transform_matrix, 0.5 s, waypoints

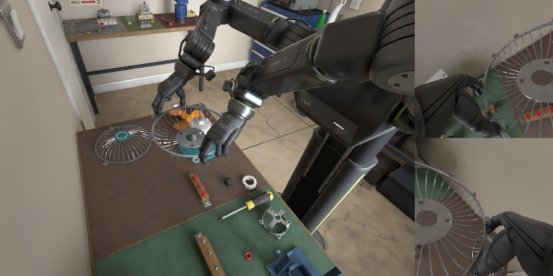R 472 -252 241, 1 0 -100, 100 10 1, 63, tips 6 2 104, 17 80 105, 5 77 105, -8 34 54, -18 33 49. L 428 -43 241, 0 0 -100, -96 -29 0, 66, tips 13 1 105, 21 -78 105, 5 -78 105, -8 -34 56, -18 -33 50. Base. Camera 641 283 651, -36 -64 -68, -90 44 6
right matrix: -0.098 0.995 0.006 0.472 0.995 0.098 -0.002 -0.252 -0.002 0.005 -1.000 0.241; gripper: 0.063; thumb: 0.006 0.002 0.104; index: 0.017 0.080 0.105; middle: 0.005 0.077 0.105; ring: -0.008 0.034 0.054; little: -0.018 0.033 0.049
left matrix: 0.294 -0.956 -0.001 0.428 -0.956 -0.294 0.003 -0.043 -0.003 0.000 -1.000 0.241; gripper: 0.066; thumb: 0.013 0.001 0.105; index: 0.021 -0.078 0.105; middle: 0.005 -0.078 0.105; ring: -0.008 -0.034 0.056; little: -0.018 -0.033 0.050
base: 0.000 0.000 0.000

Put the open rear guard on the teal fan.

right matrix: -0.105 0.994 0.005 0.470 0.995 0.105 -0.002 -0.247 -0.002 0.005 -1.000 0.242; gripper: 0.064; thumb: 0.013 0.002 0.104; index: 0.020 0.077 0.106; middle: 0.005 0.078 0.105; ring: -0.009 0.034 0.054; little: -0.017 0.033 0.049
left matrix: 0.294 -0.956 -0.001 0.428 -0.956 -0.294 -0.002 -0.044 0.002 0.001 -1.000 0.242; gripper: 0.051; thumb: 0.022 -0.005 0.105; index: 0.022 -0.076 0.106
base: -0.037 -0.055 0.002
